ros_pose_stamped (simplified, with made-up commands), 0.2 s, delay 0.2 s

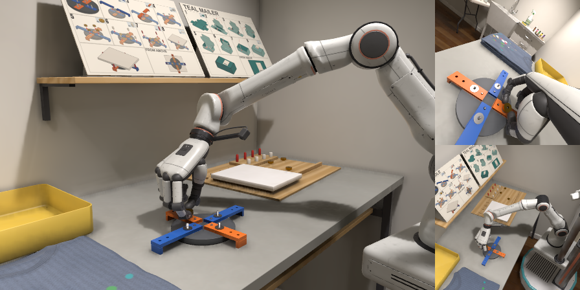R 477 491 26, 0 -1 -100, -23 97 -1, 0, tips 9 52 155, 39 81 156, 9 64 98, -14 59 89, -31 58 80. Base. Camera -263 913 358, 81 -56 -18, -57 -82 0
pose: {position: {x: 0.4772, y: 0.4911, z: 0.0257}, orientation: {x: 0.118, y: -0.993, z: 0.004, w: 0.002}}
gripper: {position: 0.0000}
thumb: {thumb_x: 0.0093, thumb_y: 0.0516, thumb_z: 0.1545}
index: {index_x: 0.0393, index_y: 0.0809, index_z: 0.1564}
middle: {middle_x: 0.0091, middle_y: 0.0636, middle_z: 0.0981}
ring: {ring_x: -0.0140, ring_y: 0.0587, ring_z: 0.0886}
little: {little_x: -0.0309, little_y: 0.0583, little_z: 0.0797}
base: {forward: 0.0000, left: 0.0000, turn_left: 0.000}

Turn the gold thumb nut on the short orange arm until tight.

pose: {position: {x: 0.4774, y: 0.4908, z: 0.0257}, orientation: {x: 0.118, y: -0.993, z: 0.004, w: 0.002}}
thumb: {thumb_x: 0.0170, thumb_y: 0.0537, thumb_z: 0.1528}
index: {index_x: 0.0336, index_y: 0.0773, index_z: 0.1538}
middle: {middle_x: 0.0091, middle_y: 0.0636, middle_z: 0.0974}
ring: {ring_x: -0.0141, ring_y: 0.0587, ring_z: 0.0883}
little: {little_x: -0.0304, little_y: 0.0584, little_z: 0.0793}
base: {forward: 0.0000, left: 0.0001, turn_left: 0.000}
